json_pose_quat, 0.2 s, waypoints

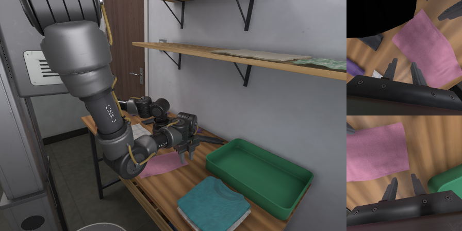R 480 -101 48, 13 5 -99, 99 2 14, 37. L 430 32 67, 16 4 -99, -82 -55 -16, 37. Base. Camera 57 -663 585, 47 78 -41, 87 -49 5
{"right": {"position": [0.480, -0.101, 0.048], "rotation": [0.029, 0.697, 0.713, 0.067], "gripper": 0.037}, "left": {"position": [0.430, 0.032, 0.067], "rotation": [0.058, -0.879, 0.469, -0.062], "gripper": 0.037}, "base": [0.000, 0.000, 0.000]}

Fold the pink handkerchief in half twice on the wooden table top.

{"right": {"position": [0.480, -0.102, 0.048]}, "left": {"position": [0.442, 0.038, 0.065], "rotation": [0.055, -0.821, 0.565, -0.068]}}
